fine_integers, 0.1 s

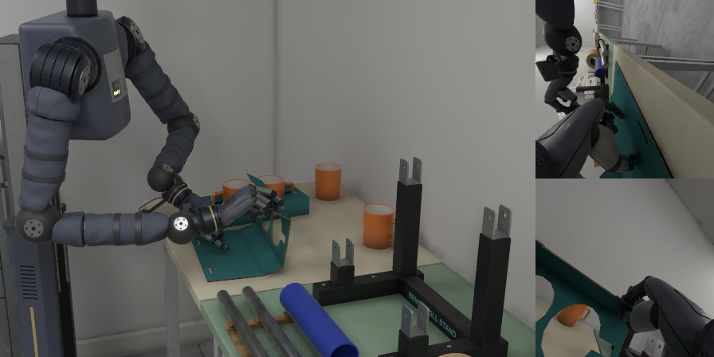R 508 -114 993, 85 31 -42, 39 15 91, 0, tips 15 45 122, 22 57 124, 6 56 125, -10 43 56, -22 42 51. L 361 5 862, 69 22 -69, -34 94 -5, 45, tips 8 -6 123, 15 -89 124, 6 -43 74, -10 -40 66, -22 -39 60. Base. Camera 645 -1746 1622, -9 94 -32, 100 10 0
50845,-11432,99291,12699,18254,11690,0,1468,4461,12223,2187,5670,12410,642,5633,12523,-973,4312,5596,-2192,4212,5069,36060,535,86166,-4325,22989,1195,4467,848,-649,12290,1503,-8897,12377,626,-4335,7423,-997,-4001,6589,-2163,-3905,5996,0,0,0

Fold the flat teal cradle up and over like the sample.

50936,-11447,99856,12806,18397,11540,0,1468,4361,12223,2187,5770,12410,742,5633,12523,-992,4250,5583,-2121,4132,5133,35967,934,84705,-4121,23264,1702,2959,1159,-861,12285,2450,-8495,12530,628,-4337,7434,-999,-4008,6573,-2145,-3905,5999,-5,0,4
